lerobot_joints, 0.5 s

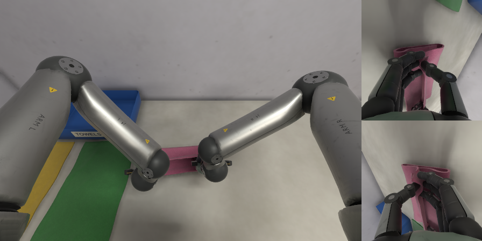R joints 92 18 -124 127 -70 -52 16, 454 -95 44, 56 3 -82, -82 -5 -57, 3, tips 0 -12 144, 23 0 144, 0 9 146, -23 -3 145. L joints 98 7 -133 131 -75 -48 41, 430 112 45, 57 4 -82, 82 4 57, 1, tips 0 7 144, 23 -3 144, 0 -12 147, -23 -4 144. Torso joints 739. Base. Head 0 48. Camera 134 0 664, 67 0 -75, 0 -100 0
{"right_j1.pos": 92.2, "right_j2.pos": 18.3, "right_j3.pos": -124.3, "right_j4.pos": 127.3, "right_j5.pos": -70.2, "right_j6.pos": -51.7, "right_j7.pos": 15.6, "right_grip.pos": 3, "right_thumb_x.pos": 0.0, "right_thumb_y.pos": -12.2, "right_thumb_z.pos": 144.1, "right_index_x.pos": 23.0, "right_index_y.pos": 0.1, "right_index_z.pos": 144.3, "right_middle_x.pos": 0.0, "right_middle_y.pos": 8.9, "right_middle_z.pos": 146.1, "right_ring_x.pos": -23.0, "right_ring_y.pos": -2.5, "right_ring_z.pos": 144.7, "left_j1.pos": 97.6, "left_j2.pos": 7.1, "left_j3.pos": -132.6, "left_j4.pos": 130.6, "left_j5.pos": -75.2, "left_j6.pos": -48.4, "left_j7.pos": 40.8, "left_grip.pos": 1, "left_thumb_x.pos": 0.0, "left_thumb_y.pos": 6.7, "left_thumb_z.pos": 143.6, "left_index_x.pos": 23.0, "left_index_y.pos": -2.5, "left_index_z.pos": 144.3, "left_middle_x.pos": 0.0, "left_middle_y.pos": -12.0, "left_middle_z.pos": 147.4, "left_ring_x.pos": -23.0, "left_ring_y.pos": -3.6, "left_ring_z.pos": 144.5, "t1.pos": 739.3, "forward.pos": 0.0, "left.pos": 0.0, "turn_left.pos": 0.0, "pan.pos": -0.1, "tilt.pos": 48.0}

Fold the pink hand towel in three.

{"right_j1.pos": 92.1, "right_j2.pos": 17.9, "right_j3.pos": -124.5, "right_j4.pos": 127.8, "right_j5.pos": -71.2, "right_j6.pos": -52.0, "right_j7.pos": 17.1, "right_grip.pos": 0, "right_thumb_x.pos": 0.0, "right_thumb_y.pos": -1.1, "right_thumb_z.pos": 139.1, "right_index_x.pos": 23.0, "right_index_y.pos": -2.5, "right_index_z.pos": 143.1, "right_middle_x.pos": 0.0, "right_middle_y.pos": 1.4, "right_middle_z.pos": 143.6, "right_ring_x.pos": -23.0, "right_ring_y.pos": -5.6, "right_ring_z.pos": 143.1, "left_j1.pos": 98.4, "left_j2.pos": 5.2, "left_j3.pos": -133.6, "left_j4.pos": 131.4, "left_j5.pos": -75.2, "left_j6.pos": -47.9, "left_j7.pos": 43.4, "left_grip.pos": 0, "left_thumb_x.pos": 0.0, "left_thumb_y.pos": -2.4, "left_thumb_z.pos": 139.2, "left_index_x.pos": 23.0, "left_index_y.pos": -3.0, "left_index_z.pos": 144.2, "left_middle_x.pos": 0.0, "left_middle_y.pos": -1.0, "left_middle_z.pos": 143.4, "left_ring_x.pos": -23.0, "left_ring_y.pos": -2.3, "left_ring_z.pos": 143.8, "t1.pos": 739.3, "forward.pos": 0.1, "left.pos": 0.0, "turn_left.pos": 0.0, "pan.pos": -0.1, "tilt.pos": 48.0}
